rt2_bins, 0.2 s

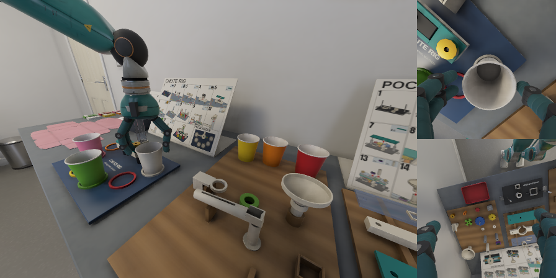R 285 -332 370, 0 0 -100, 0 100 0, 126, tips 0 -75 146, 12 74 147, -12 74 147. L 293 436 88, 0 2 -100, 77 -64 -2, 82, tips 0 51 146, 12 -48 147, -12 -48 147. Base. Head 46 24. Camera 173 66 270, 64 66 -41, 72 -70 0

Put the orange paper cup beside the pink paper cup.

0 128 128 128 128 128 128 0 128 128 128 128 128 128 128 128 128 131 126 143 128 128 129 89 128 128 128 128 128 128 128 128 128 128 128 128 128 128
